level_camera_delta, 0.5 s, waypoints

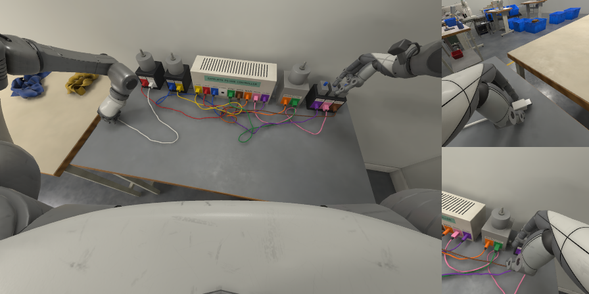R 393 343 411, -34 94 9, 26 0 96, 13, tips 15 30 134, 17 71 135, 7 47 80, -11 43 71. L -512 553 457, -37 90 22, 50 -1 87, 12, tips 15 -31 134, 16 -72 136, 7 -47 80, -11 -43 71. Base. Head 0 62. Camera 1389, 0 88 47, 100 0 0

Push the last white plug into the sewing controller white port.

R500500501500500500499t500499499i500500501m500500500r500499500 L500506500499501500488t501493501i501510500m500500500r500499500 B500500500
